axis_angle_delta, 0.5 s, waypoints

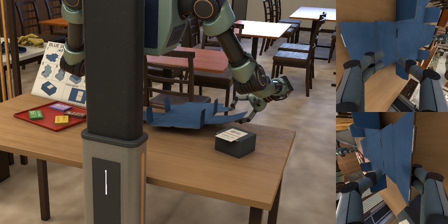R 488 -258 88, -4 79 -62, -5 -62 -79, 40, tips 0 -29 145, 12 28 147, -12 28 147. L 487 210 90, -2 -77 -64, 2 -64 77, 30, tips 0 24 146, 12 -23 147, -12 -24 147. Base. Camera -1281 -653 715, 88 35 -33, 38 -92 3

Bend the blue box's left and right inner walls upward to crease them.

right position: 0.0 -0.1 0.0; thumb: 0.0 0.0 0.0; index: 0.0 0.0 0.0; middle: 0.0 0.0 0.0
left position: -0.6 -10.7 0.4; rotation: 0.53 -0.83 0.15 6.3; gripper: 1.2; thumb: 0.0 -1.0 0.0; index: 0.0 0.9 0.0; middle: 0.0 0.9 0.0
base: 0.0 0.0 0.0
